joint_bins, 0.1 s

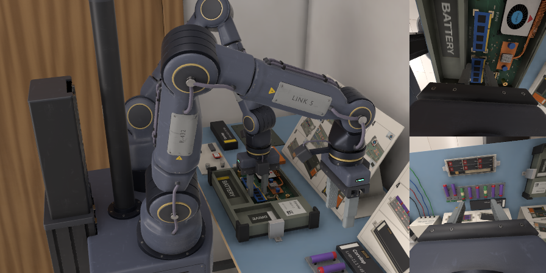R joints 8 4 -4 105 -21 68 -4, 375 -342 243, 0 0 -100, 0 100 0, 60. L joints -17 42 9 121 -46 35 -24, 350 64 47, 0 0 -100, 100 0 0, 29. Torso joints 537. Base. Camera -84 -1099 845, 21 87 -45, 97 -25 -3

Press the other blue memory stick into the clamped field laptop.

128 128 128 128 128 128 128 139 128 129 127 128 127 126 129 1 128 128 128 128
